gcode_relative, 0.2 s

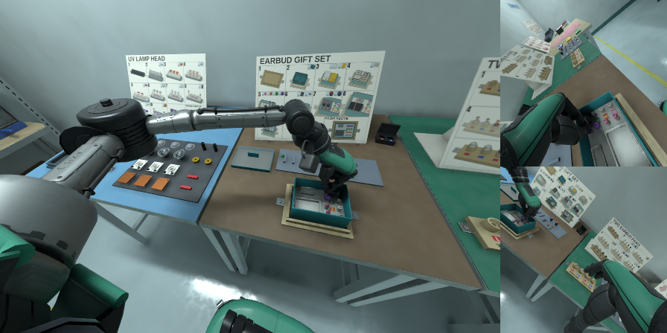R 300 -422 235, 0 0 -100, 98 21 0, 96, tips 15 -12 123, 21 106 124, 4 106 125, -13 107 122, -28 104 102. L 475 -42 60, 0 -1 -100, -21 98 -1, 0, tips 9 -42 124, 18 -45 123, 6 -45 63, -10 -43 57, -21 -42 52. Base. Camera 167 32 426, 63 30 -72, 36 -93 -7

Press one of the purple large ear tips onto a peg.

T2 G91 G1 X-0.3 Y-0.3 Z5.4
